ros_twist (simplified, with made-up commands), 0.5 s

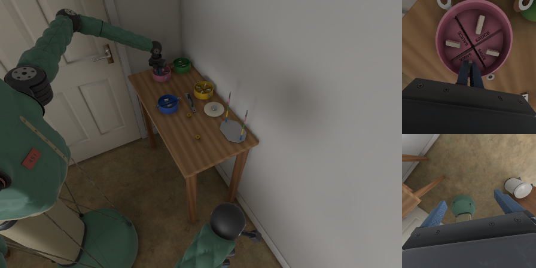R 761 -307 326, 0 0 -100, 0 -100 0, 110. L 483 924 46, 1 0 -100, 94 -35 1, 7. Base. Camera 672 -508 1129, 5 63 -78, 100 -6 2

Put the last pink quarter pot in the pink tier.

right_twist: {linear: {x: 0.000, y: 0.000, z: 0.000}, angular: {x: 0.00, y: 0.00, z: 0.00}}
right_gripper: {position: 0.110}
left_twist: {linear: {x: 0.000, y: 0.001, z: -0.006}, angular: {x: 0.00, y: 0.00, z: 0.00}}
left_gripper: {position: 0.000}
cmd_vel: {linear: {x: 0.000, y: 0.000}, angular: {z: 0.000}}
